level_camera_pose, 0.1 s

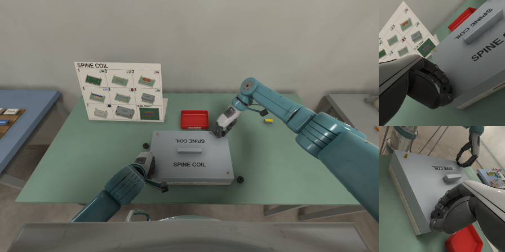R 150 563 381, 0 100 0, -88 0 -48, 22, tips 17 27 124, 23 64 125, 5 64 126. L -147 564 207, 0 100 0, 11 0 -99, 23, tips 15 -27 124, 24 -64 126, 7 -65 126. Base. Head 0 53. Camera 667, 0 80 60, 100 0 0
R537641345500600500412500452022t500500500i500500500m500500500 L463641302500600500511500401023t500500500i500500500m500500500 B500500500 E500500

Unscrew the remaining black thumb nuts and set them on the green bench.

R537641345500600500404500471026t500498500i500503500m500502500 L464641302500600500491500400025t500501500i500498500m500499499
